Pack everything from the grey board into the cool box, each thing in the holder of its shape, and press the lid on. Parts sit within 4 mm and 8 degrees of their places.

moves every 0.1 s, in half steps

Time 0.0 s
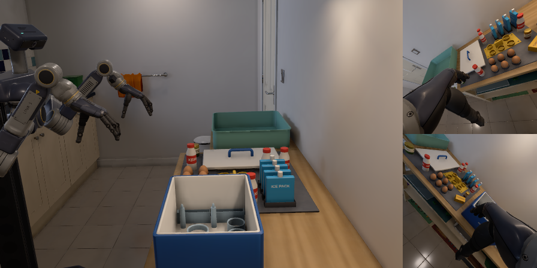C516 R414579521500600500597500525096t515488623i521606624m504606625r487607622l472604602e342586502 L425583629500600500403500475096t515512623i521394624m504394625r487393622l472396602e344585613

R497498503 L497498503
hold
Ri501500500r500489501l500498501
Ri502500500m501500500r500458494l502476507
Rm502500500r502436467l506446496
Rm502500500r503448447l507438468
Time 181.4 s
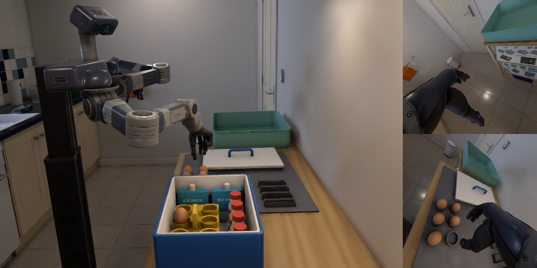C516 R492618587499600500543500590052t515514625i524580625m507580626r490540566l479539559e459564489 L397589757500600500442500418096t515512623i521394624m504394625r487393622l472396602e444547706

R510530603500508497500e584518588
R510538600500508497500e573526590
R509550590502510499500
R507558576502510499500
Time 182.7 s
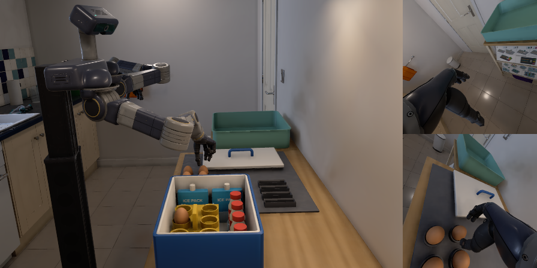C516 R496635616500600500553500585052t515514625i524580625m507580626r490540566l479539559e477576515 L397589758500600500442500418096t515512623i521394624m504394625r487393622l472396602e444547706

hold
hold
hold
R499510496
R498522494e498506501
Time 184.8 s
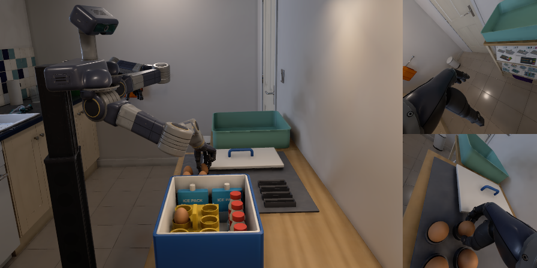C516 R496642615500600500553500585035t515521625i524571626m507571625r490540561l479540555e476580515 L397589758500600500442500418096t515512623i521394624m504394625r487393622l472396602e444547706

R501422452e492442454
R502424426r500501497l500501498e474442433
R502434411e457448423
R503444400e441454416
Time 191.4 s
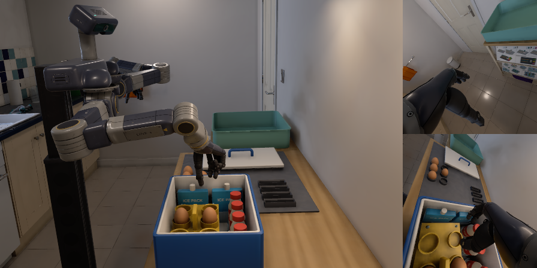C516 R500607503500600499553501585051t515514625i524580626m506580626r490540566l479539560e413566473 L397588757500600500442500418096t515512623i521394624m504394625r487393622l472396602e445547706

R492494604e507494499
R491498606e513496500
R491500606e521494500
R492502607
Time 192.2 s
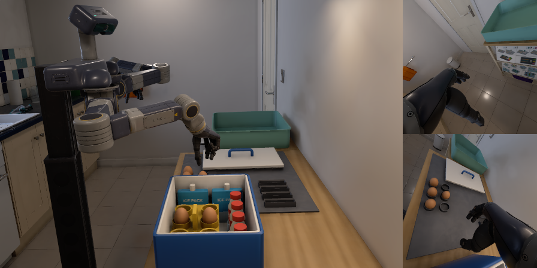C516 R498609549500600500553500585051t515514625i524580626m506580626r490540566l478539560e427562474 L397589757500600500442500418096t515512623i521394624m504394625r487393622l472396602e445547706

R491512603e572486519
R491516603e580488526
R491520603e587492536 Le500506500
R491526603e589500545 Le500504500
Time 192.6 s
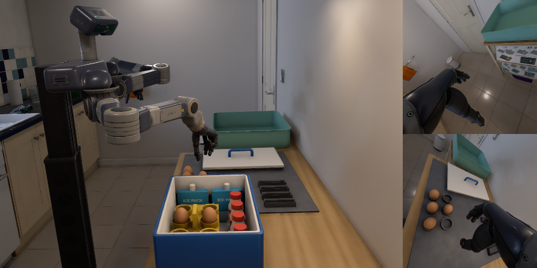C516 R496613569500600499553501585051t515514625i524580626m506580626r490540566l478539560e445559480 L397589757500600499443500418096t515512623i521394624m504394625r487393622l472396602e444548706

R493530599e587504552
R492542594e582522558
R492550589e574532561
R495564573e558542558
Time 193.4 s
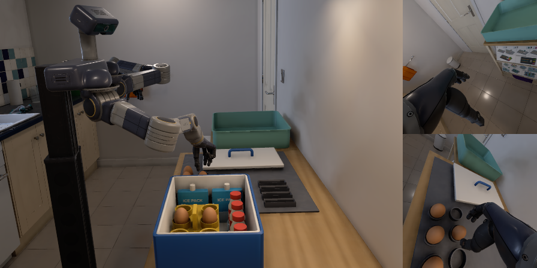C516 R495635599500600500553500585051t515514625i524580626m506580626r490540566l478539560e468572500 L397589757500600500442500418096t515512623i521394624m504394625r487393622l472396602e444548706

hold
hold
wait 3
R499500496
R500500494
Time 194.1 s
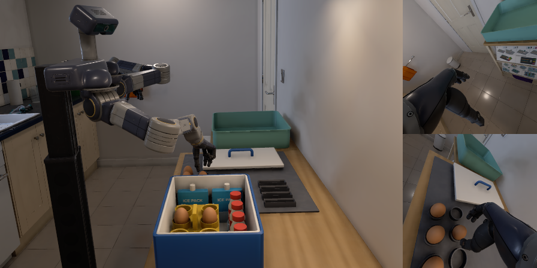C516 R495635599500600500553500585051t515514625i524580626m506580626r490540566l479539560e468573500 L397589757500600500442500418096t515512623i521394624m504394625r487393622l472396602e444548706

R499500496
hold
hold
R499510498501500502500
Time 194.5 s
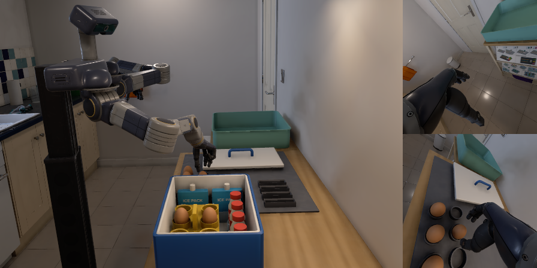C516 R495635598500600500553500585051t515514625i524580626m506580626r490540566l479539560e468573499 L397589757500600500442500418096t515512623i521394624m504394625r487393622l472396602e444548706

R499524498
R499534498
R497538500t500505500i500495500m500495500
R499536498e500514506
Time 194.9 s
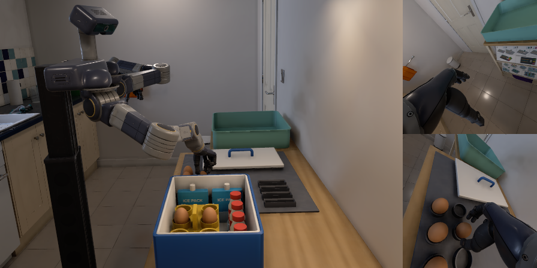C516 R495642598499600500553500585050t515514625i524579626m506579626r490540566l479539560e467577500 L397589757500600500442500418096t515512623i521394624m504394625r487393622l472396602e444548706

R497528500t500505500i500494500m500494500e500512506
R499516498t500505500i500494500m500494500
Rt500505500i500494500m500494500
Rt500499500i500494500m500494500
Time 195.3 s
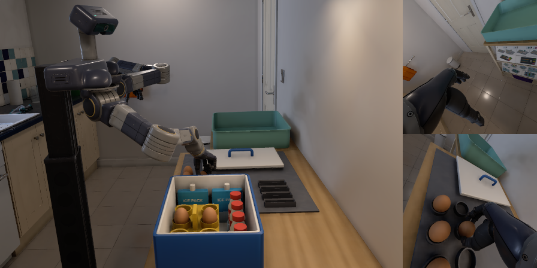C516 R495646599500600500553500585037t515519625i524571626m506571626r490540566l479539560e466579501 L396589757500600500442500418096t515512623i521394624m504394625r487393622l472396602e444548706

Rt500502499i499498499m500499499
Rt501507499i499497499m500498499r500500499l500500499
Rt501514498i499496499m500497499r500500497l501500497
Rt501514498i499495499m500495499
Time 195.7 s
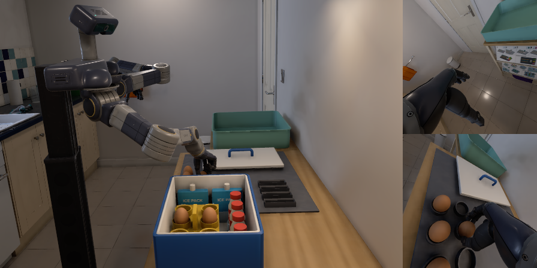C516 R495646599500600500553500585036t515520624i524571626m506570626r490540564l479539558e466579501 L397589757500600500442500418096t515512623i521394624m504394625r487393622l472396602e444548706

Ri499493499m500494498r500500497l501501497
R499496498r500500497l501501497
R499482498r500500497
R497464497r500500497l500500498
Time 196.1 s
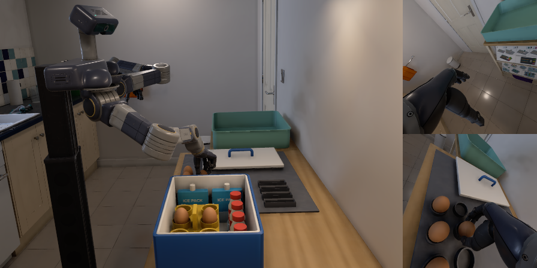C516 R495645598500600500553500585035t515520625i524570626m506570625r490540561l479540555e467578500 L397589757500600500442500418096t515512623i521394624m504394625r487393622l472396602e444548706

R496436490500496500500r500500497l500500498
R496412480500492500500e500432479
R495404464500490500500r500501498l500501498e487422466
R494408447500490500500e466432455
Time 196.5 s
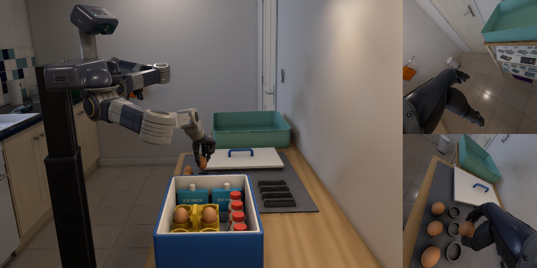C516 R495625593500600500548500588035t515520625i524570626m506570625r490540558l479540552e466565495 L397589758500600500442500418096t515512623i521394624m504394625r487393622l472396602e444548706

R492418430500490500500e446450446
R490430418500492500500r499501499l500501499e429462440
R490444409501492502500e418478442
R490454400501492502500
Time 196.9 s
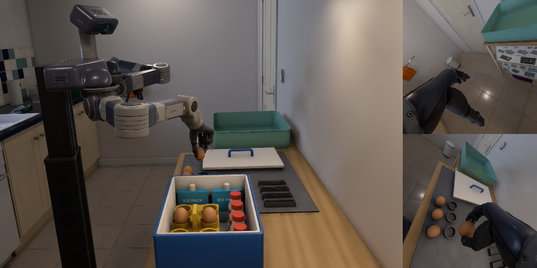C516 R493611575500600501543499590035t515520625i524570626m506570625r490541557l478542551e450557483 L396589757500600500442500418096t515512623i521394624m504394625r487393622l472396602e444548706

R490462397500492500500r500501499
R489470396498492501500
R489476393498494501500e411510471
R488480391498494501500e415514478
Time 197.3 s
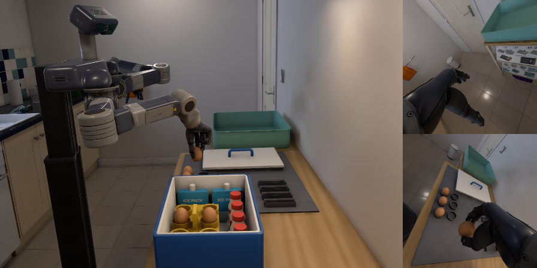C516 R490605553500600500538500593035t515520625i524570626m506570625r490542556l478542551e430559474 L397589757500600500442500418096t515512623i521394624m504394625r487393622l472396602e444548706

R489486390500494503500e429516488
R489490390501496502500e432512492
R489494390500496500500e438512496
R489494390498496501500e455512500
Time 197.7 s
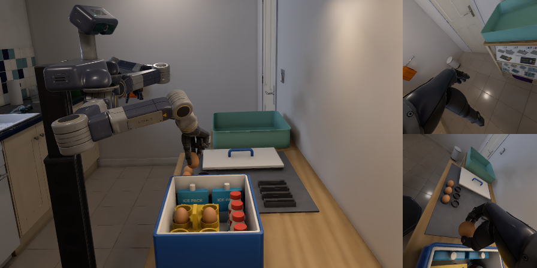C516 R488602529500600501534499594035t515520625i524570626m506570625r490542556l478542551e414562472 L397588757500600500442500418096t515512623i521394624m504394625r487393622l472396602e444548706

R488498391498496501500e464510502
R488500391498496501500e469504501
R488502391498494501500e480500501
R488504391498494501500e487500500
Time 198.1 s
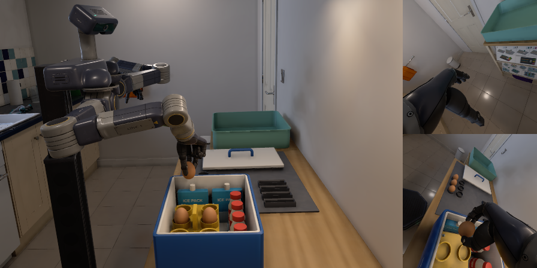C516 R486602509500600501531499595035t515520625i524570626m506570625r490542556l478542551e407564473 L397589757500600500442500418096t515512623i521394624m504394625r487393622l472396602e445548706

R488506391500496500500e497500500
R488510391500496500500t500513498r500501499e504498499
R489514393498494501500e513498500
R488522394498492501500e523500499
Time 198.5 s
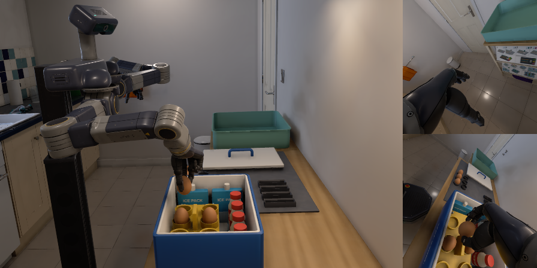C516 R483605482500600501527499596035t514520625i524570626m506570625r490543556l478542551e407564473 L397588757500600500442500418096t515512623i521394624m504394625r487393622l472396602e445548706

R489530399498492501500e528500499
R490540403497492500500e534502500
R492556417497490500500e543510500
R492568436498490501500e541518504
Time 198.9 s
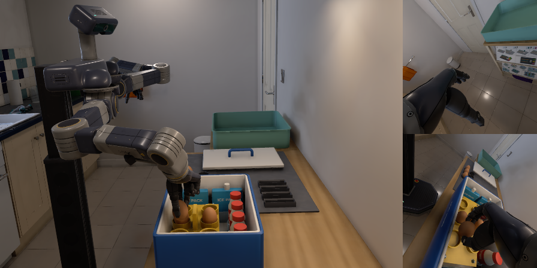C516 R481615463500600502520498598035t514520625i524570626m506570625r490543556l478542551e414565473 L397589757500600500442500418096t515512623i521394624m504394625r487393622l472396602e445548706

R494560463498492501500e532518504
R497542484498494501500
R499522498
hold
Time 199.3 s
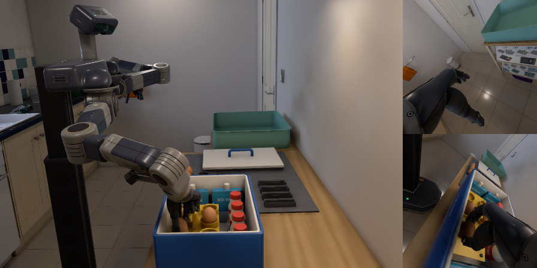C516 R481623459499600502517499599035t514520625i524570626m506570625r490543556l478542551e419568473 L397588757500600500442500418096t515512623i521394624m504394625r487393622l472396602e445548706

R497498503497500500500
R497498500
R497500500
R497504503
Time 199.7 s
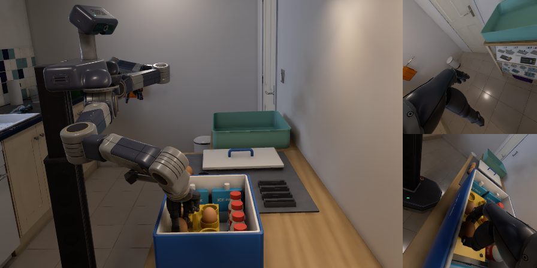C516 R481623459499600500517500599035t514520625i524570626m506570625r490543556l478542551e418568473 L397588757500600500442500418096t515512623i521394624m504394625r487393622l472396602e445548706

R495508504497500500500
R497510503
R497510503
R498506501
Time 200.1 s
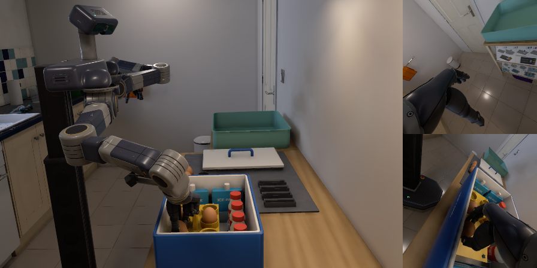C516 R481626460499600499517501599035t514520625i524570626m506570625r490543556l478542551e417570474 L397588757500600500442500418096t515512623i521394624m504394625r487393622l472396602e445548706

hold
hold
R497500500
hold
hold
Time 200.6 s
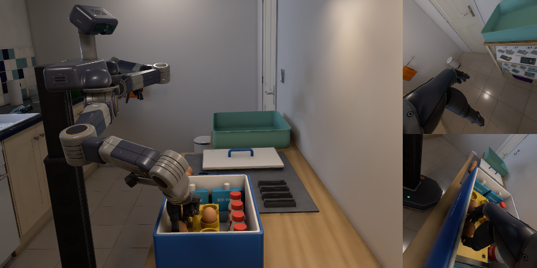C516 R481626460499600499517501599035t514520625i524570626m506570625r490543556l478542551e418570474 L397589757500600500442500418096t515512623i521394624m504394625r487393622l472396602e445548706

Rt500506499i500497499m500497499
Rt501500500i500499500m500499500
Rt500498500i500502500m500502500
Rt500498500i500503500m500503500
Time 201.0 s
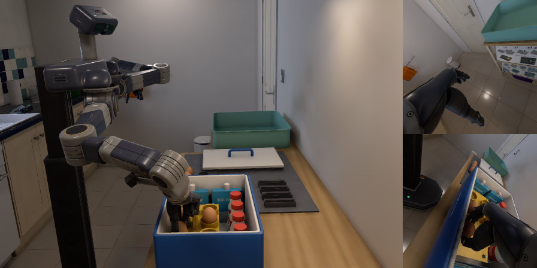C516 R481626460499600499517501599038t514518625i524571626m506571625r490543556l478542551e418570474 L397589757500600500442500418096t515512623i521394624m504394625r487393622l472396602e445548706

Rt500497500i500504500m500504500
Rt500495500i500507500m500506500r500499502l500499501
Rt500498500i500505500r500497503l501497503
Rt501500500r500498506l500498505
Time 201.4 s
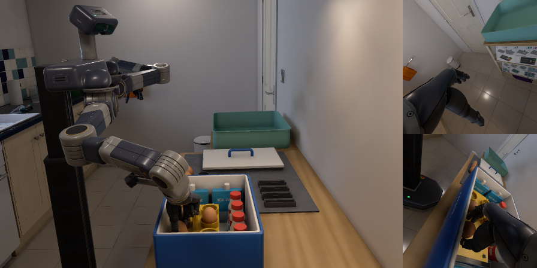C516 R481626460499600499517501599048t514514625i524578626m506577625r490541558l479540553e417570474 L397588757500600500442500418096t515512623i521394624m504394625r487393622l472396602e445548706

Rr500499504
Rl500500502
R498490501i500499500r500500502l501500502
R497474500r500500502
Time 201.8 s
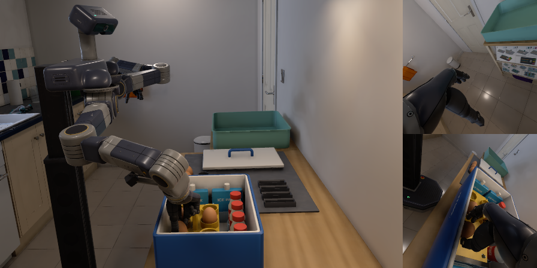C516 R481625460499600499517501599047t515516625i524578626m506578625r490540562l479539557e417570474 L397588757500600500442500418096t515512623i521394624m504394625r487393622l472396602e445548706

R497456508502494499500t500498500i500502500m500502500r500500502
R496440522502486499500r500500502l500500502e496470495
R498436547500480500500r500500502
R496446575500478500500r500500502l500500502
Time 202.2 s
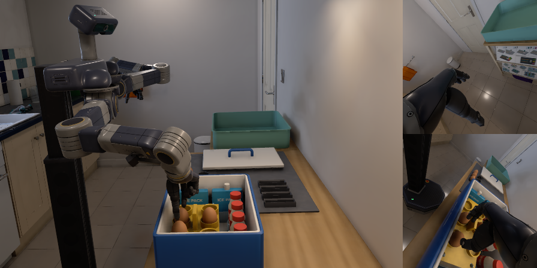C516 R481613467500600499506501600051t515514625i524580626m506580625r490540565l479539559e416564473 L397588757500600500442500418096t515512623i521394624m504394625r487393622l472396602e445548706

R495460595500480500500e477492498
R494472603500484500500e480494499
R492480607503486500500e484502500
R494486609503486500500e496510501
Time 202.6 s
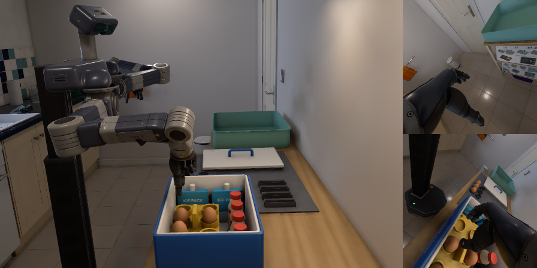C516 R480607489500600499493501600051t515514625i524580626m506580625r490540566l479539560e412563473 L397588757500600500442500418096t515512623i521394624m504394625r487393622l472396602e445548706

R495492607502488499500e501512502
R495498607502490499500e508506501
R496500609503490500500e520508501
R496500609503488500500e531510502
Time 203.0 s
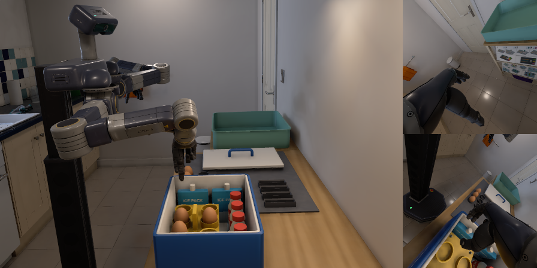C516 R479606513500600499484501599051t515514625i524580626m506580625r490540566l479539560e413565473 L397588757500600500442500418096t515512623i521394624m504394625r487393622l472396602e445548706

R495500607502486499500e537506503
R495502607502488499500e544506505
R495504607502488499500e555506508
R494508606503488500500e559506510
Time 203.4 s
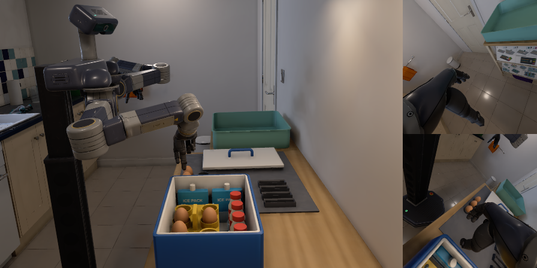C516 R479607537500600499474501597051t515514625i524580626m506580625r490540566l479539560e423566474 L397589757500600500442500418096t515512623i521394624m504394625r487393622l472396602e445548706

R494512606503488500500e570504516
R495514605502486499500e578506523
R495522605502484499500e584510530
R496530602502484499500e587514539
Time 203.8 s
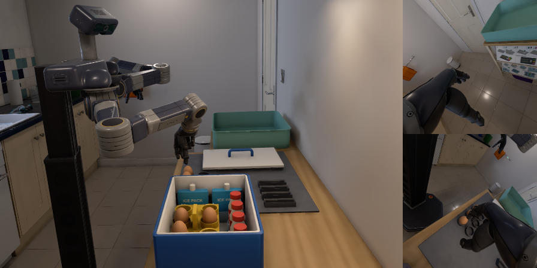C516 R478612560500600499464501593051t515514625i524580626m506580625r490540566l479539560e439567478 L397589757500600500442500418096t515512623i521394624m504394625r487393622l472396602e445548706

R496540596502482499500e583520544
R495552592502480499500e579528551
R496564578502478499500e567536553
R496578556502478499500e549538547
